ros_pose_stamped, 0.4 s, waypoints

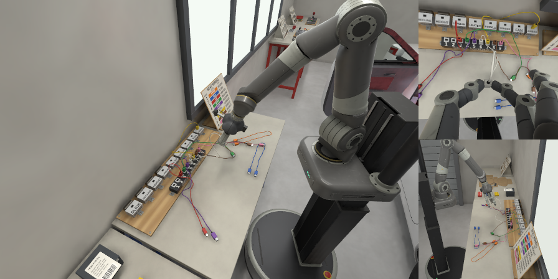R 496 -149 279, 29 -22 -93, -40 -91 9, 12, tips 0 -20 175, 30 94 176, 0 16 178, -30 95 177. Base. Camera 528 639 951, 4 -76 -65, -100 -4 -1
pose: {position: {x: 0.4959, y: -0.1490, z: 0.2794}, orientation: {x: 0.963, y: -0.195, z: 0.167, w: 0.081}}
gripper: {position: 0.0125}
thumb: {thumb_x: 0.0000, thumb_y: -0.0199, thumb_z: 0.1753}
index: {index_x: 0.0303, index_y: 0.0940, index_z: 0.1764}
middle: {middle_x: 0.0000, middle_y: 0.0159, middle_z: 0.1775}
ring: {ring_x: -0.0303, ring_y: 0.0949, ring_z: 0.1765}
base: {forward: 0.0000, left: 0.0000, turn_left: 0.000}

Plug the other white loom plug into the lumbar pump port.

pose: {position: {x: 0.5821, y: -0.1248, z: 0.2605}, orientation: {x: 0.921, y: -0.152, z: 0.333, w: 0.133}}
gripper: {position: 0.0005}
thumb: {thumb_x: 0.0000, thumb_y: -0.0070, thumb_z: 0.1704}
index: {index_x: 0.0303, index_y: 0.0947, index_z: 0.1765}
middle: {middle_x: 0.0000, middle_y: -0.0029, middle_z: 0.1696}
ring: {ring_x: -0.0303, ring_y: 0.0939, ring_z: 0.1765}
